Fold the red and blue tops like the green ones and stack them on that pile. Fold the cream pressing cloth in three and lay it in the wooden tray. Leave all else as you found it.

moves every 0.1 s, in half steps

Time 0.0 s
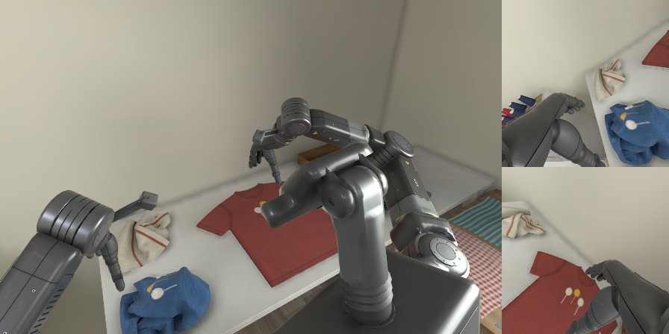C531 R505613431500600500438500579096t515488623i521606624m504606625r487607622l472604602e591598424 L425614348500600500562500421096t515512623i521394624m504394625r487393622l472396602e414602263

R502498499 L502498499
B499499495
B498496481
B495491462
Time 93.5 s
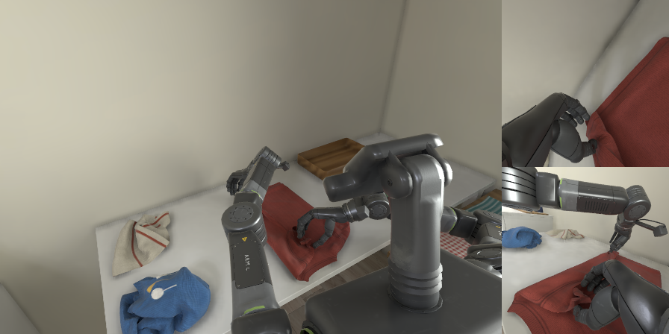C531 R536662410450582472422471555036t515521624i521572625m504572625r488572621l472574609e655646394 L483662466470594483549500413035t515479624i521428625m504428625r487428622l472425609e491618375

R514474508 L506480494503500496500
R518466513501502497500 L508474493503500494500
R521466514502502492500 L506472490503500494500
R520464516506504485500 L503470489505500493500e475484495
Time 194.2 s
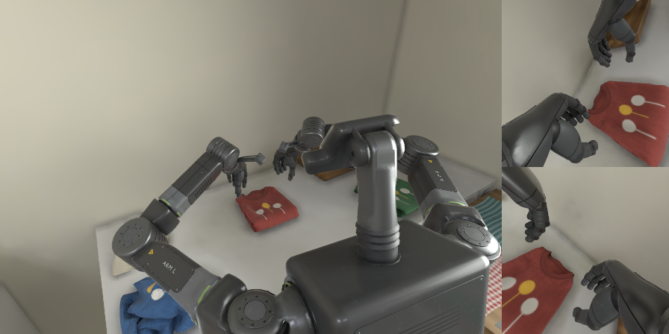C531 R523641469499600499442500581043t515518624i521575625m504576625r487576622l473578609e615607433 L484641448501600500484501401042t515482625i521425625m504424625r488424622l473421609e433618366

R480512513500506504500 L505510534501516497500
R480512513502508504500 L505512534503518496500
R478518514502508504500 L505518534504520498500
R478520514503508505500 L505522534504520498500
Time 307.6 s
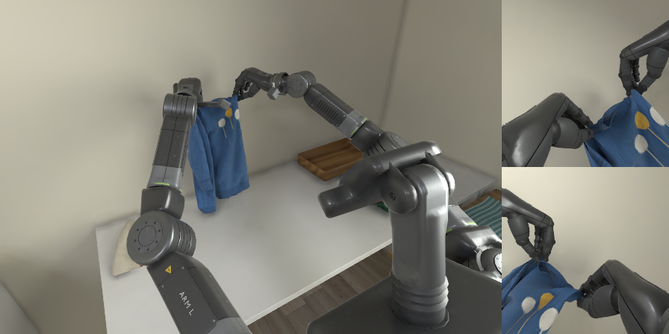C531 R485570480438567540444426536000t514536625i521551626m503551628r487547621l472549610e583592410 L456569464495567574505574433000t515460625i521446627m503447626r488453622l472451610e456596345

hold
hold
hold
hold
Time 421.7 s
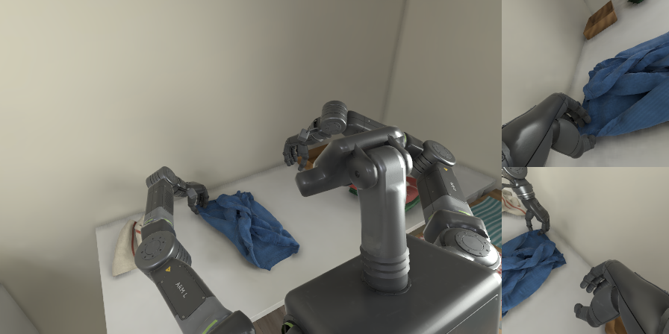C531 R531622453496600504434494575028t515525624i521569625m504568625r488569622l473571609e621607425 L445666455504600507446508416022t515472625i521435626m504435626r487434622l472432609e447623358

L502496495
hold
hold
hold
L501498497
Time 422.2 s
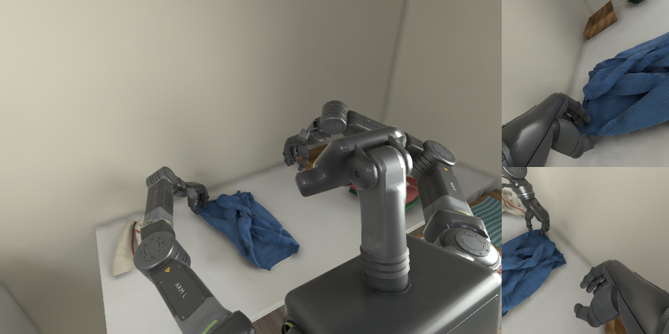C531 R531622453496600504434494575028t515525624i521569625m504568625r488569622l473571609e621607425 L445666455504600507446508416022t515472625i521435626m504435626r487434622l472432609e446623358

L501500497
hold
L503502496
hold
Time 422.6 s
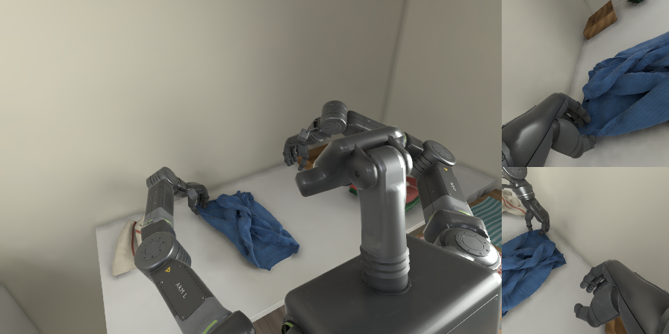C531 R531622453496600504434494575028t515525624i521569625m504568625r488569622l473571609e621607425 L446666455504600507446508416022t515472625i521435626m504435626r487434622l472432609e446623358

hold
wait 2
Lt500495500i500506500m500506500r500506500l500505500
L501500497
Lt500494500i500506500m500506500r500506500l500505500
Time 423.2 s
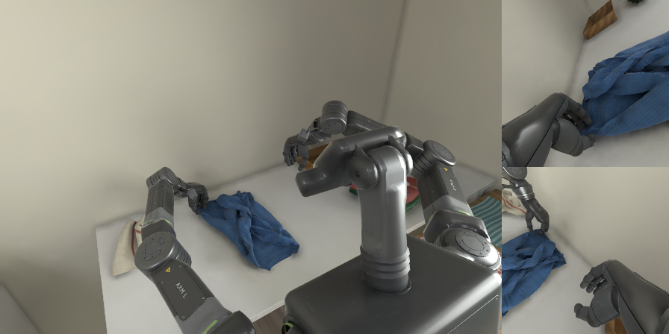C531 R531622453496600504434494575028t515525624i521569625m504568625r488569622l473571609e621607425 L445666455504600507446508416015t515469625i521439626m504439626r487439622l472436609e447623358

Lt500495500i500506500m500506500r500506500l500505500
Lt500495500i500506500m500506500r500506500l500505500
Lt500494500i500507500m500506500r500506500l500505500
Lt500494499i500507499m500506499r500506499l500505500
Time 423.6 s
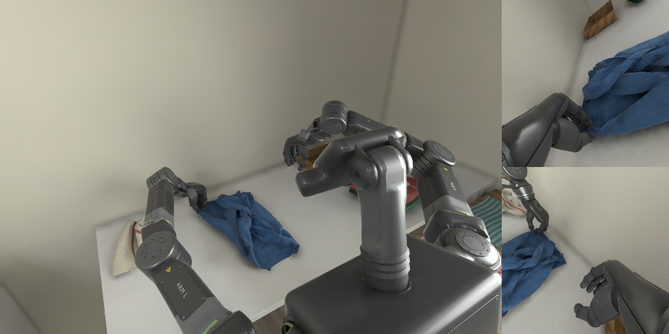C531 R531622453496600504434494575028t515525624i521569625m504568625r488569622l473571609e621607425 L445666455504600507446508416003t515464625i521446626m504446626r487446622l472441609e447623358

L500500496t500494499i500507498m500506499r500506499l500505500
Lt500494499i500506498m500506499r500506500l500505500
L500500496t501494498m500502499l500507500
Lt502479492i498512495m501506497
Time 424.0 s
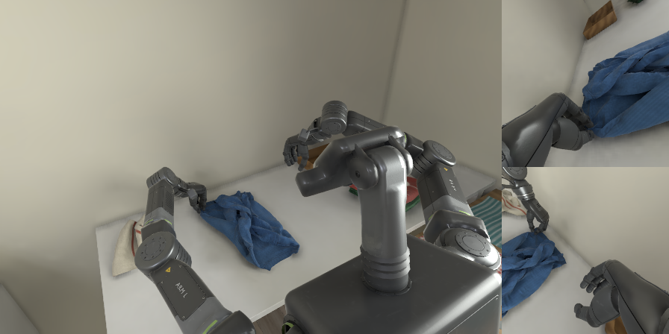C531 R531622453496600504434494575028t515525624i521569625m504568625r488569622l473571609e621607425 L446666455504600507446508416000t515462625i522448626m503449626r487453622l472449609e447623358

Lt504467484i497519492m501509495l501503500
Lt505462480i497522490m501511494
hold
L501500497i496522489
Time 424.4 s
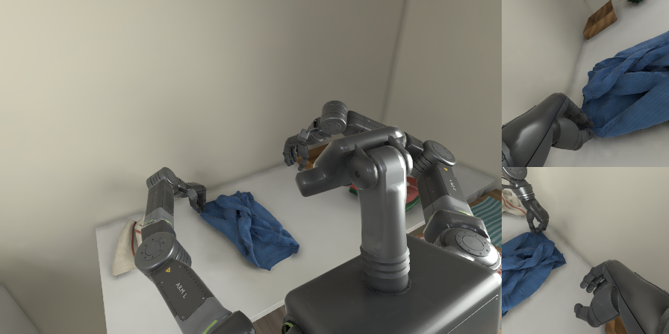C531 R531622453496600504434494575028t515525624i521569625m504568625r488569622l473571609e621607425 L445666455504600507446508416000t515461625i522449626m502452624r487453622l473451609e447623358

Lt505463480i496523489
hold
hold
Lt505462480m503509495
L501496497
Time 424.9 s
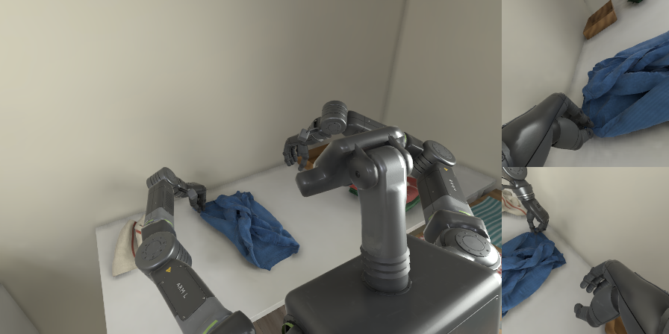C531 R531622453496600504434494575028t515525624i521569625m504568625r488569622l473571609e621607425 L445666455504600507446508416000t515460625i522448626m503451625r487453622l473451609e447623358

L503490496497498504500
L506482499496496509500
L509474500495496512500
L513472502494496515500
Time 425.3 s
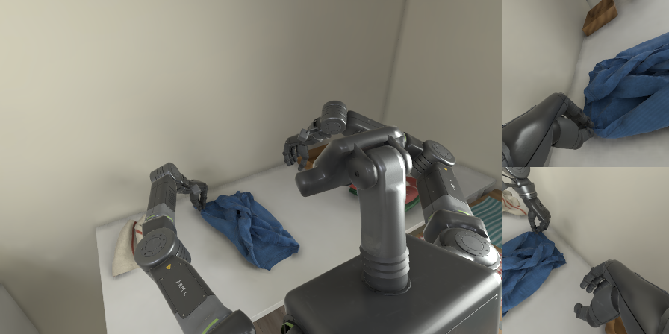C531 R530622453496600504434494575028t515525624i521569625m504568625r488569622l473571609e621607425 L446664456500600505447504415000t516460625i522448626m505450625r487453622l473451609e447621359

L515476503491494516500
L522480506489492522500
L528484510487492526500
L534484513487492530500
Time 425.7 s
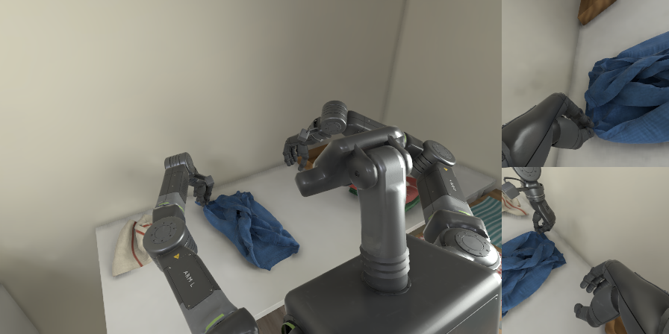C531 R530622453496600504434494575028t515525624i521569625m504568625r488569622l473571609e621607425 L450660457484599496452488413000t516460625i522448626m505450625r487453622l473451609e451616362

L535490515487490530500
L534496513488490529500m500511494
L532500512490490528500
L529502512492490527500
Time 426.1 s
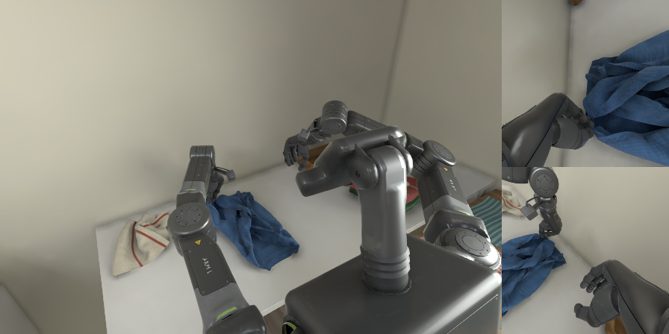C531 R531622453496600504434494575028t515525624i521569625m504568625r488569622l473571609e621607425 L455660460468594488461475412000t516460625i522448626m504451625r487453622l473451609e462612369

L525506509493492524500
L523508508494492522500
L520510507494494519500
L517506502496496514500e600508525
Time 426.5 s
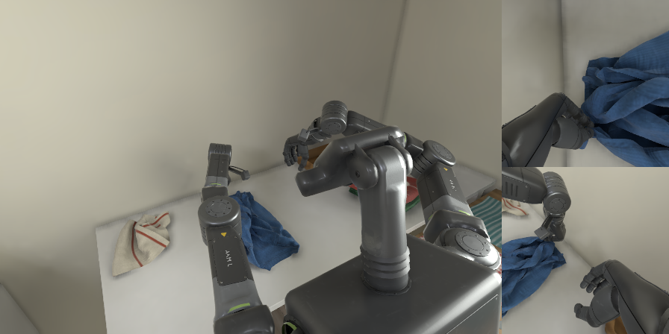C531 R531622453496600504434494575028t515525624i521569625m504568625r488569622l473571609e621607425 L459661463454587480471464411000t516460625i522448626m504451625r487453622l473451609e477612374

Le564506513
hold
hold
hold
